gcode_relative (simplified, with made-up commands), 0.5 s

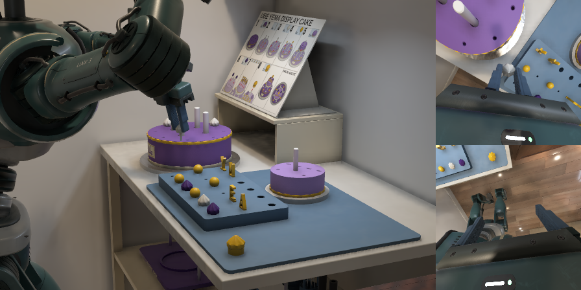R 231 -260 375, 0 0 -100, 0 -100 0, 110. L 445 295 149, 24 10 -97, 38 -92 0, 26. Base. Camera -88 -1372 557, 35 90 -26, 93 -36 -1

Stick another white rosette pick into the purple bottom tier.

T2 G91 G1 X-10.7 Y100.1 Z0.5 A0.0 B0.3 C0.4 S1.0
